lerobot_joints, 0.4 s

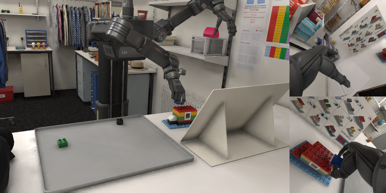R joints 97 12 -120 97 55 -72 115, 535 -11 102, 0 0 -100, 96 -28 0, 16, tips 14 19 91, 15 59 91, 5 38 53, -9 35 47, -18 36 43. L joints -16 124 35 108 103 -63 40, 499 300 424, 0 0 -100, -100 0 0, 81, tips 13 10 103, 18 -89 104, 3 -89 105, -11 -90 102, -24 -88 86. Torso joints 891. Base. Camera 1326 -808 471, -76 58 -29, 59 81 5
{"right_j1.pos": 97.1, "right_j2.pos": 11.7, "right_j3.pos": -120.2, "right_j4.pos": 97.5, "right_j5.pos": 55.2, "right_j6.pos": -72.0, "right_j7.pos": 115.0, "right_grip.pos": 20, "right_thumb_x.pos": 13.6, "right_thumb_y.pos": 19.2, "right_thumb_z.pos": 90.9, "right_index_x.pos": 15.1, "right_index_y.pos": 58.5, "right_index_z.pos": 91.1, "right_middle_x.pos": 5.3, "right_middle_y.pos": 37.5, "right_middle_z.pos": 53.0, "right_ring_x.pos": -8.8, "right_ring_y.pos": 35.3, "right_ring_z.pos": 47.2, "right_little_x.pos": -18.4, "right_little_y.pos": 35.6, "right_little_z.pos": 42.6, "left_j1.pos": -16.3, "left_j2.pos": 124.2, "left_j3.pos": 35.3, "left_j4.pos": 108.0, "left_j5.pos": 103.1, "left_j6.pos": -62.8, "left_j7.pos": 39.6, "left_grip.pos": 100, "left_thumb_x.pos": 12.6, "left_thumb_y.pos": 10.3, "left_thumb_z.pos": 103.3, "left_index_x.pos": 17.8, "left_index_y.pos": -89.0, "left_index_z.pos": 104.3, "left_middle_x.pos": 3.3, "left_middle_y.pos": -89.5, "left_middle_z.pos": 105.3, "left_ring_x.pos": -10.6, "left_ring_y.pos": -90.1, "left_ring_z.pos": 102.1, "left_little_x.pos": -23.7, "left_little_y.pos": -87.9, "left_little_z.pos": 85.8, "t1.pos": 891.0, "forward.pos": 0.0, "left.pos": 0.0, "turn_left.pos": 0.0}

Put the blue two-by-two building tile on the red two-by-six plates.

{"right_j1.pos": 95.5, "right_j2.pos": 10.8, "right_j3.pos": -120.4, "right_j4.pos": 96.1, "right_j5.pos": 53.8, "right_j6.pos": -71.6, "right_j7.pos": 115.5, "right_grip.pos": 1, "right_thumb_x.pos": 15.5, "right_thumb_y.pos": 36.3, "right_thumb_z.pos": 84.0, "right_index_x.pos": 17.2, "right_index_y.pos": 43.2, "right_index_z.pos": 84.0, "right_middle_x.pos": 5.3, "right_middle_y.pos": 37.6, "right_middle_z.pos": 52.9, "right_ring_x.pos": -8.9, "right_ring_y.pos": 35.5, "right_ring_z.pos": 47.2, "right_little_x.pos": -18.1, "right_little_y.pos": 35.6, "right_little_z.pos": 42.4, "left_j1.pos": -16.3, "left_j2.pos": 124.1, "left_j3.pos": 35.3, "left_j4.pos": 108.0, "left_j5.pos": 103.1, "left_j6.pos": -62.8, "left_j7.pos": 39.5, "left_grip.pos": 100, "left_thumb_x.pos": 12.6, "left_thumb_y.pos": 10.3, "left_thumb_z.pos": 103.3, "left_index_x.pos": 17.8, "left_index_y.pos": -89.0, "left_index_z.pos": 104.3, "left_middle_x.pos": 3.3, "left_middle_y.pos": -89.5, "left_middle_z.pos": 105.3, "left_ring_x.pos": -10.6, "left_ring_y.pos": -90.1, "left_ring_z.pos": 102.1, "left_little_x.pos": -23.7, "left_little_y.pos": -87.9, "left_little_z.pos": 85.8, "t1.pos": 891.0, "forward.pos": 0.0, "left.pos": 0.0, "turn_left.pos": 0.0}
